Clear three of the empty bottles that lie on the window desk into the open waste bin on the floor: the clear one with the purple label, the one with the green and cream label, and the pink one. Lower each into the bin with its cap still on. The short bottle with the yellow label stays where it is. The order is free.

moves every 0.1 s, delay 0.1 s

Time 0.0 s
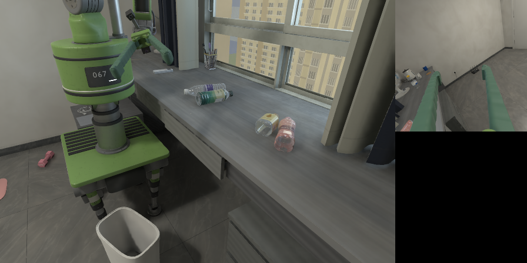C530 R458545424515522404404525491140e445430504

hold
R500502500
R500509500e500509500
R500517500e499517501
R500523500e500523500
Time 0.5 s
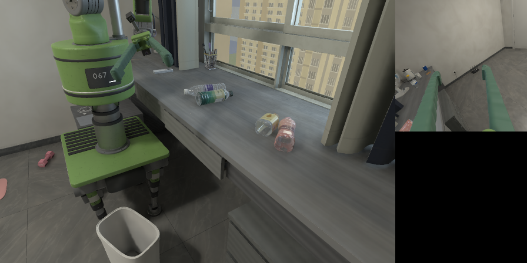C530 R458548424515522404404525491140e446432504

R500525500e503526498
R500525500e504526498
R501522500e501522499
R500520500e499519500
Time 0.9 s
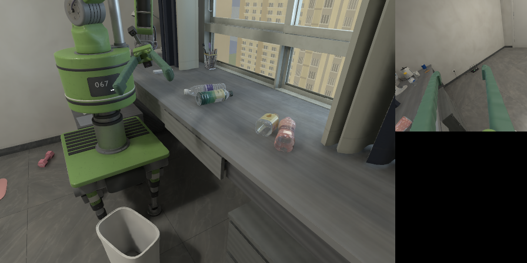C530 R458559424515522404404525491140e447443503

R500519500e499518501
R500515500e496515502
R500508500e495508503
hold
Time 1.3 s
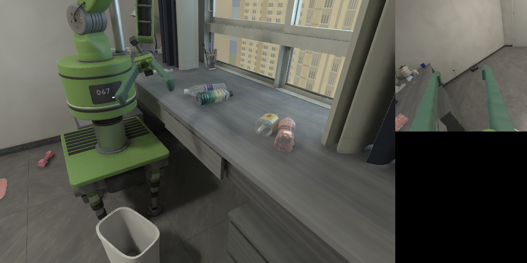C530 R458566424515522404403525491140e446451504

hold
hold
hold
R505501507501499502460
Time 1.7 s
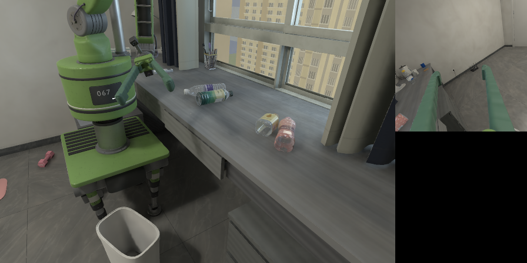C530 R458566424515522404404525491140e445452504

R510502515503498505460
R515503522505496507460
R519504528506495509500
R524505536507493511460
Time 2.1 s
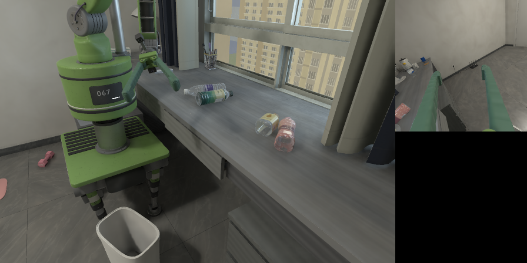C530 R463567432517528405402517488135e445448510

R527505543508491512460
R527504545507489512460
R527504546507488512461
R526504547506487512500
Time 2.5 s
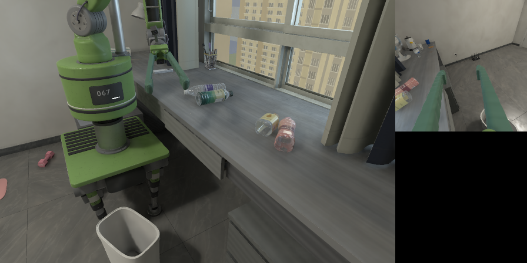C530 R475569450524541412403501475101e442441525

R524503548505487511500
R523503548505486510500
R522503548505485510500
R520503547505484510500
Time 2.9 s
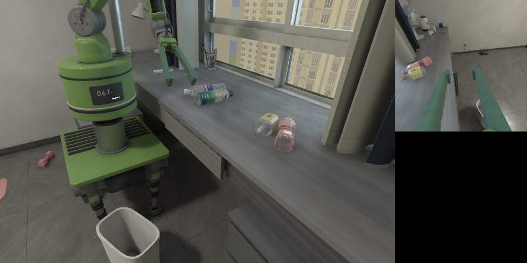C530 R486571472533551421411488456075e436435537

R519503547504484509500
R517503547504484508500
R515503546504484508500
R512503545505484508500
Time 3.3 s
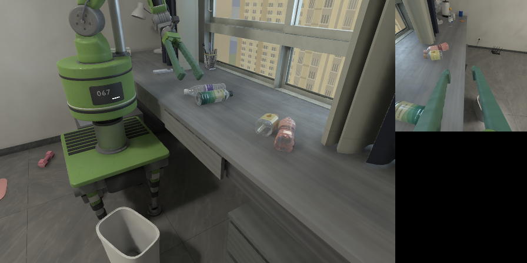C530 R494572493543560432427479435075e429431545

R511503544505483508500
R509503543506483508500
R506503542506484508500
R503504540507484507500
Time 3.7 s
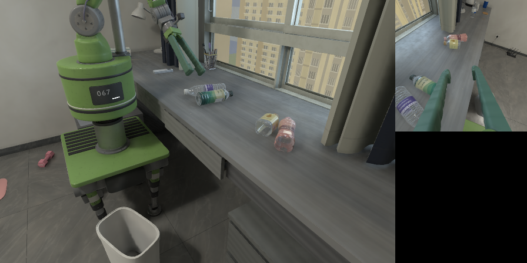C530 R498573513549570448448476418075e421427549

R501505538507484507500
R499505536508484508500
R497506535508484508500
R495507533509485508500
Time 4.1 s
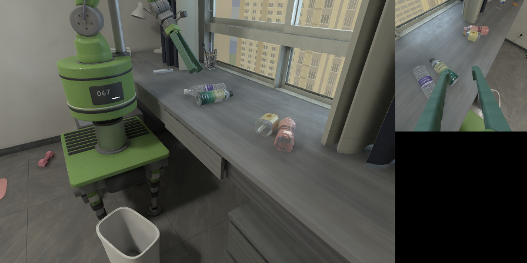C530 R499575530551580468471480406075e414424548

R493507532509485508500
R492508531509485508500
R491510529509485508500
R490513528509485507500
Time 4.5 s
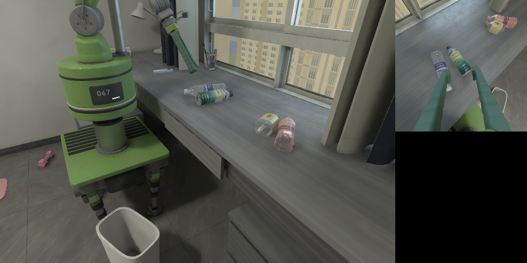C530 R495579544546588489495490401075e410423546

R488515525509486507500
R489515520508488506500
R493513515506491504500
R495512512505493502500
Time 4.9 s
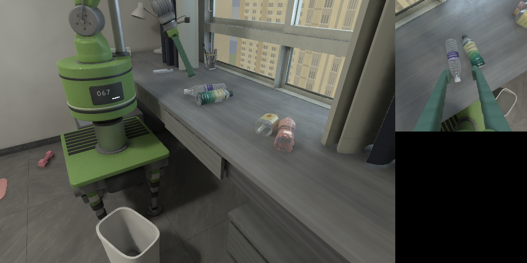C530 R491585554537593507515502401075e413424544

R496511508504495501500
R498509504503497500500
R499508502
R499506500500499500500
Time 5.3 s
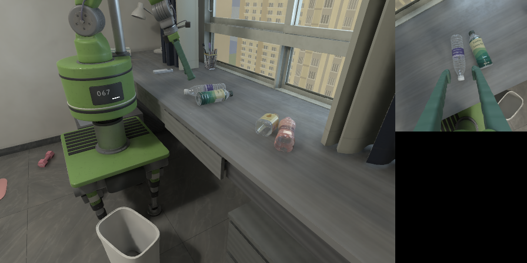C530 R490590557535593514521507402075e418426543

R499504499
hold
R500501500
hold
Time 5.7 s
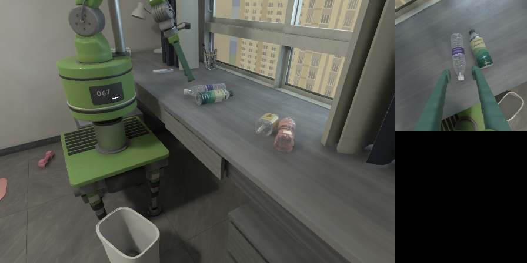C530 R490591557535593514522507403075e420427543

hold
R498507503
R497514505
R497519506500501500500
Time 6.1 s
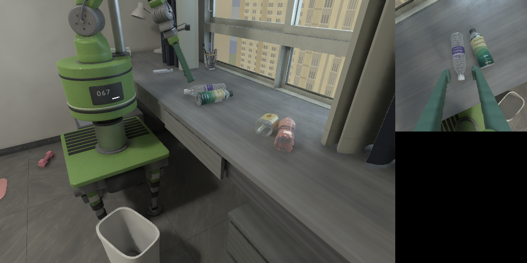C530 R489593558535593514522507403075e422427544

R497523507
R497527505
R497529503
R497526501500501499500
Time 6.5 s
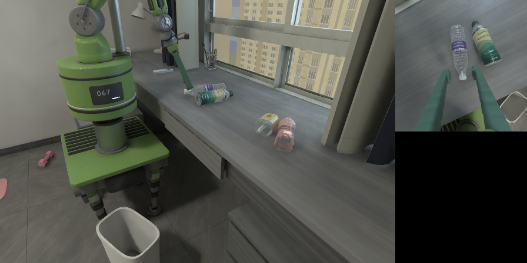C530 R488604560535593514521507402075e432433546

R497522500
R498517499
R498511499
R499505500
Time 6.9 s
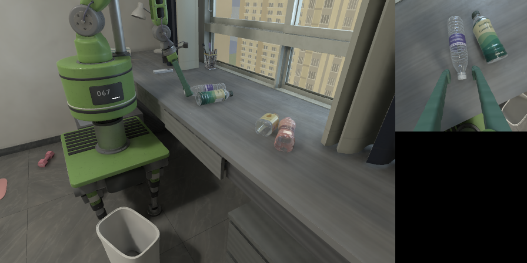C530 R487613560536592513520507402075e443441548

hold
hold
R500500500500500500460
R500500500500500500460
R500500500500500500460
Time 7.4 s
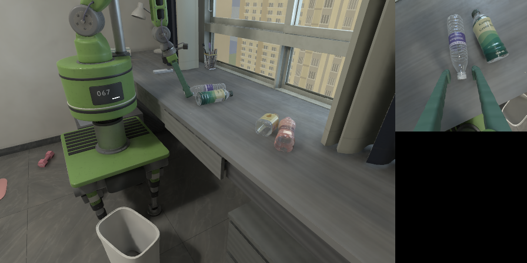C530 R486614560536592513520507402075e444442548

hold
R500500500500500500460
R500500500500500500460
R500500500500500500460
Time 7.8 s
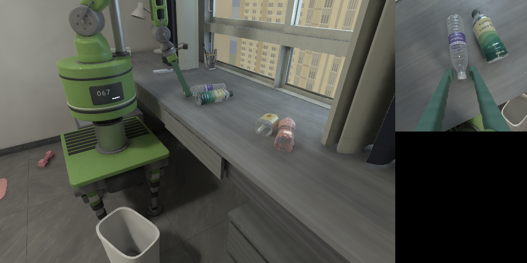C530 R486614560536592513520507402051e444442548

R500500500500500500460
R500500500500500500463
hold
hold
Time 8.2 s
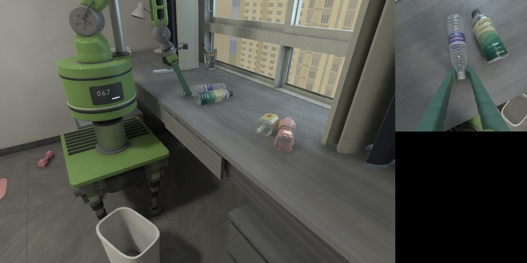C530 R486614560536592513520507402032e444442548

hold
R500499500
R500493500
R501485501
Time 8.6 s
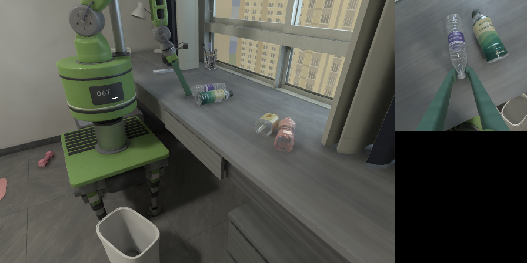C530 R486613560536592513520507402029e444442548

R501474501
R502467501
R502467501
R503470501
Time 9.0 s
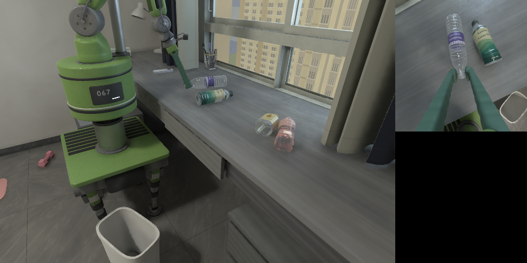C530 R487601561536592513520507402029e433433547

R504474501
R503479500
R503483500
R503490500
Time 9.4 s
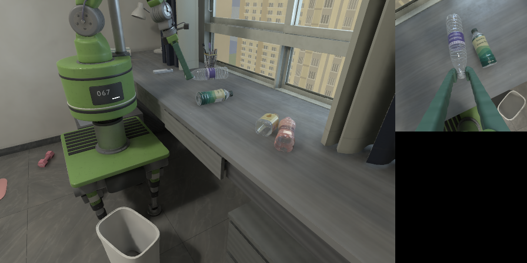C530 R488591561536592513520506402029e420427546

hold
hold
hold
R502497495503501499500
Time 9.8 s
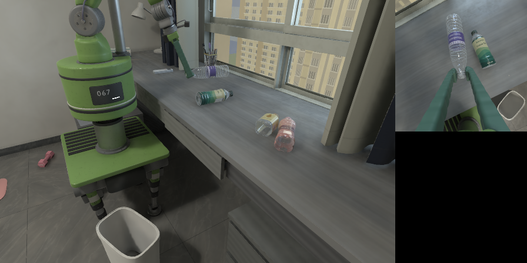C530 R489589561536592513520507402029e418426546

R505495489505503498500
R506495482507505498500
R508493477509507497500
R509492471511509496500
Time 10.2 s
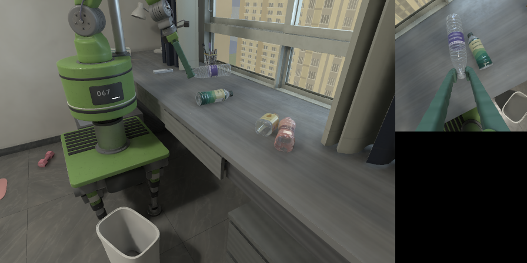C530 R491587555539590519514515402029e418425541

R509491465512511496500
R508492463512512496500
R507494463512513496500
R505495463511513496500
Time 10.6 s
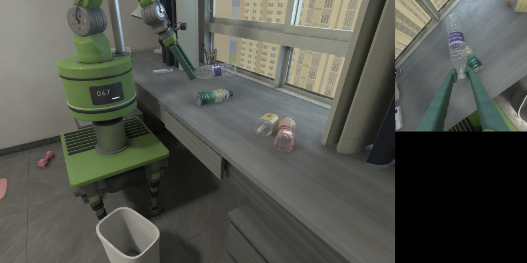C530 R495584540549582529500533406029e418426529

R503496463511514496500
R501498463511514496500
R499500462511514496500
R497501463510515497500
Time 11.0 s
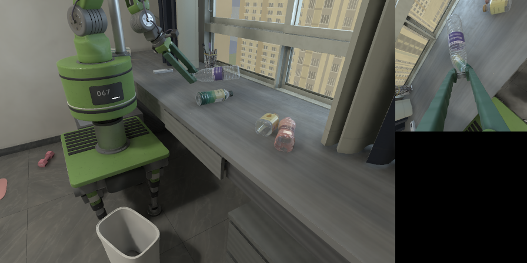C530 R495582523560574532484550415029e419430516

R496502464509515497500
R494504465509515497500
R493506464509515497500
R492507465509515497500
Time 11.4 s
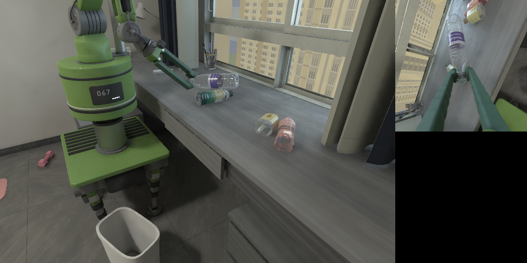C530 R493584507570566528469563429029e419435502

R491507467509516498500
R490507467509516498500
R489508468508516498500
R488509469508516498500
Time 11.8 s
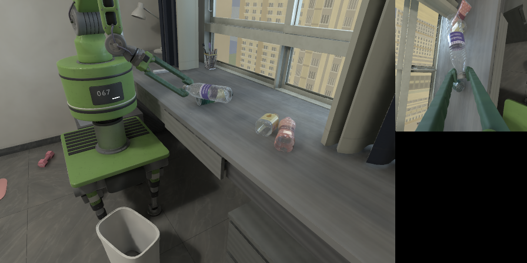C530 R488587492578559519457574448029e417441488

R488510471509516498500
R487511472509516499500
R487512472509516499500
R486513474509516499500
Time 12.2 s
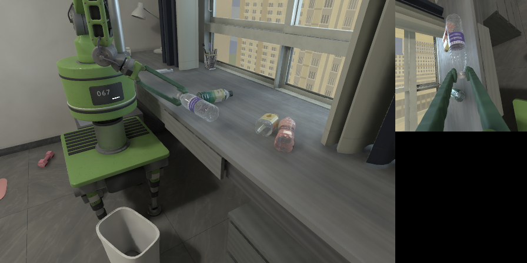C530 R483591479583555508449581471029e413449476

R486514474509515499500
R486515475509515500500
R486517477509515500500
R487518479510516500500
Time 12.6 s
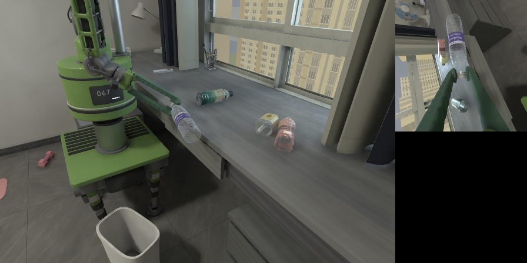C530 R476598468585553496447584495029e409457466

R487520479511515500500
R487522481511514500500
R487523483511514500500
R488524483511515501500
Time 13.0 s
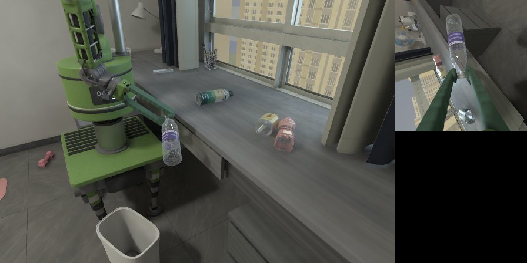C530 R470607459583554487449584521029e406466458

R488525484511514501500
R488526486511514501500
R488527486512514501500
R489527486512514501500
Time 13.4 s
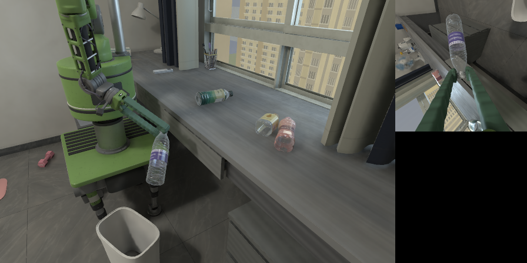C530 R465619453579557479456577546029e405476452

R488528486512513500500
R488529487512513500500
R488529487513513501500
R489529488513513501500
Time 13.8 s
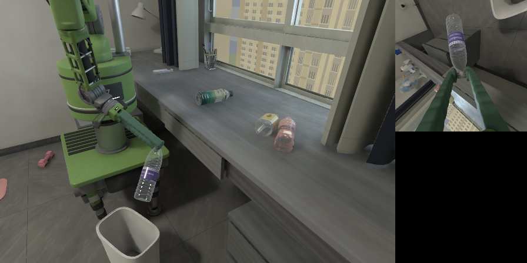C530 R460631447575561475468566568029e403486447

R489529488512513501500
R488530488512514501500
R488530488513513501500
R488530489513513501500
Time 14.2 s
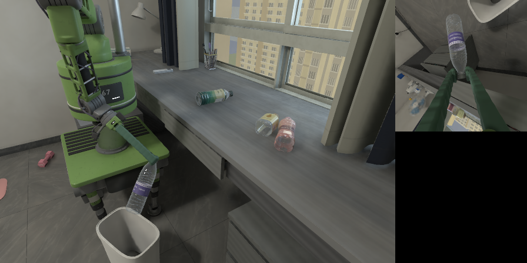C530 R455645441570566473484551584029e402495443

R488530489513513501500
R489530489512513502500
R488530490513513502500
R488530490513513502500
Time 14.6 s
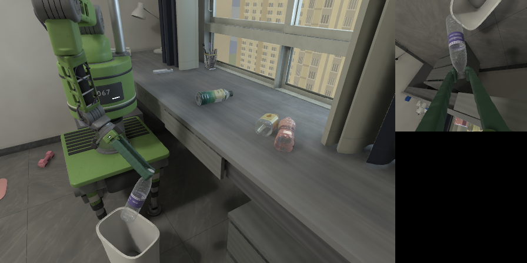C530 R449658436565572474501533594029e400503441

R488530490513512502500
R488530490513512503500
R488529491512513503500
R490526492511512503500
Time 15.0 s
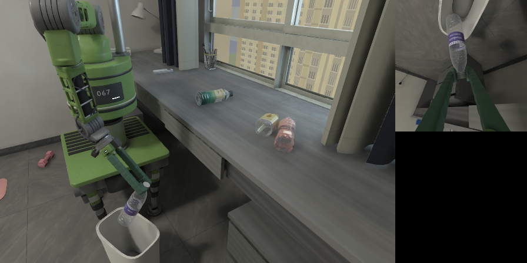C530 R444672432559578478519514597029e398511439

R491523492510510503500
R492519494508508503500
R494515495506507503500
R496511497504506502500
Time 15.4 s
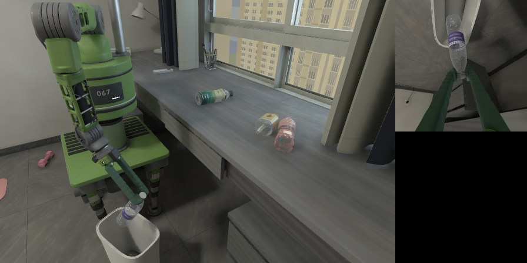C530 R440681429553583481533501594029e397516439

R497508498503504501500
R498504499
hold
hold
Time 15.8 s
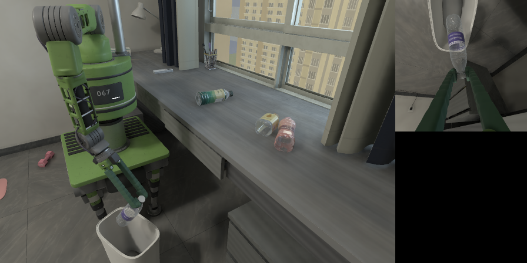C530 R439684428551584482537498593029e398518439

R499506500
R498514499500501499500
R498522499499502499500
R497529501498502499500
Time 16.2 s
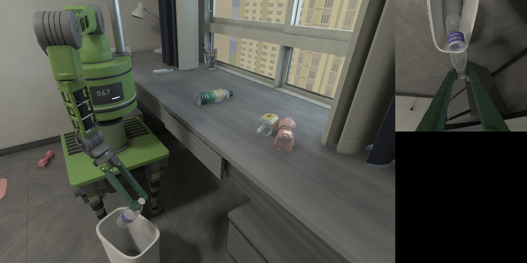C530 R439689428552584481538497592029e397522439

R496536501498503499500
R494542501499503500500
R494544501499503502500
R493544501500503503500
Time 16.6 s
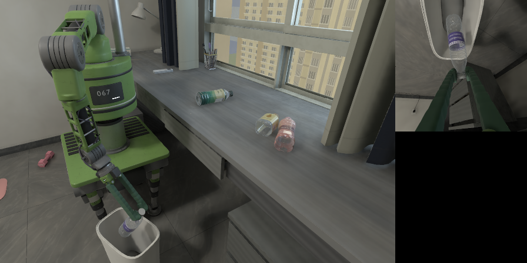C530 R437706428552583478541498591029e395538440

R492544502501504504500
R492544502501504505500
R492544502501503506500
R492543501501503506500
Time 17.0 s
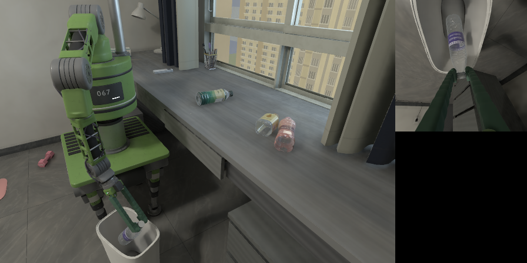C530 R434725429546586478545499589029e395556444

R492539501500503505500
R493534502500503505500
R495528502500502504500
R496523501500502503500
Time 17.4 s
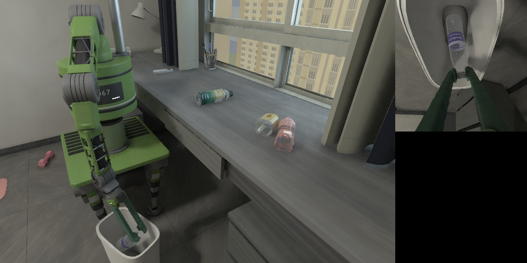C530 R430742430540589478549500587029e397571451

R496517500500502503500
R497512500500501502525
R499506501
hold
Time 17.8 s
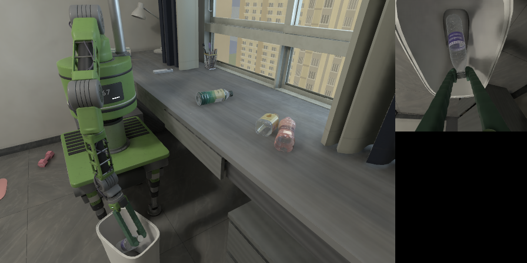C530 R429749430537590477550501587029e397578455

R500500500
hold
hold
hold
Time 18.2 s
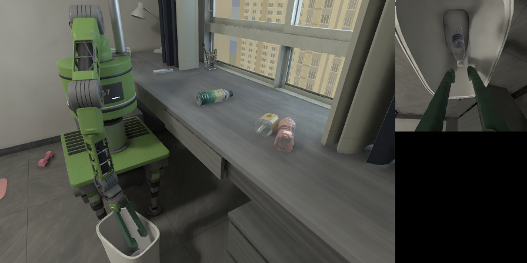C530 R429749430536590477550502587048e397578456

hold
hold
hold
hold
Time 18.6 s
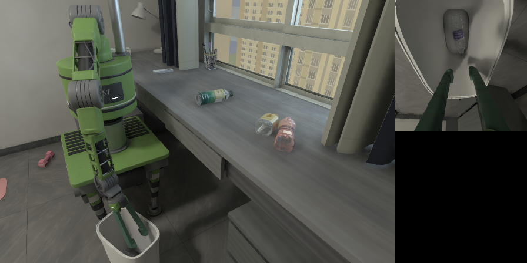C530 R429749430536590477550502587054e397578456

hold
hold
hold
R501493497500501499500
